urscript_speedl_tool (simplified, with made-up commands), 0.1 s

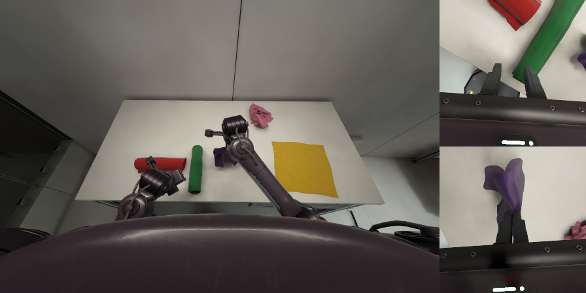R 46 586 350, 0 98 20, -1 -20 98, 2. L -184 621 207, 0 94 34, 87 -17 47, 34. Base. Head 0 58. Camera 1640, 0 85 52, 100 0 0

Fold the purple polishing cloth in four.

right: speedl(in_tool([0.001, -0.020, -0.014, 0.00, 0.00, 0.00]), a=5)
right: rq_move(247)
left: speedl(in_tool([-0.016, -0.010, -0.016, 0.00, 0.00, 0.00]), a=5)
left: rq_move(176)
set_base([-0.195, 0.000, -0.02])
set_head([0.00, 0.00])
